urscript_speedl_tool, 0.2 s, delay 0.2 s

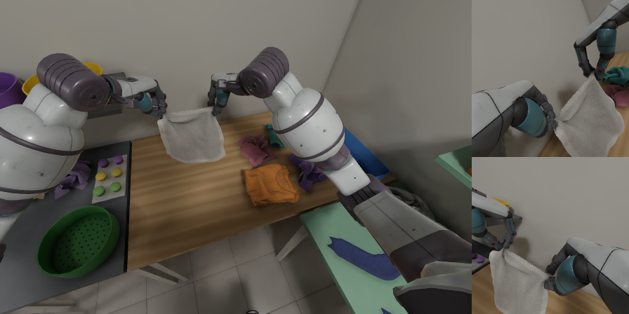R -70 384 518, -35 94 6, -36 -19 91, 0, tips 22 50 154, 32 66 155, 4 59 154. L -256 380 491, 4 97 22, -22 23 -95, 0, tips 24 -57 152, 30 -75 153, 8 -66 156. Base. Head -7 51. Camera 695, 0 78 63, 100 0 0

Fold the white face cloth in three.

speedl(in_tool([0.000, 0.000, 0.000, 0.00, 0.00, 0.00]), a=5) # right
rq_move(254) # right
set_thumb([0.000, 0.000, 0.000]) # right
set_index([0.000, 0.000, 0.000]) # right
set_middle([0.000, 0.000, 0.000]) # right
speedl(in_tool([0.000, 0.000, 0.000, 0.00, 0.00, 0.00]), a=5) # left
rq_move(255) # left
set_thumb([0.000, 0.000, 0.000]) # left
set_index([0.000, 0.000, 0.000]) # left
set_middle([0.000, 0.000, 0.000]) # left
set_base([0.000, 0.000, 0.00])
set_head([0.00, 0.00])
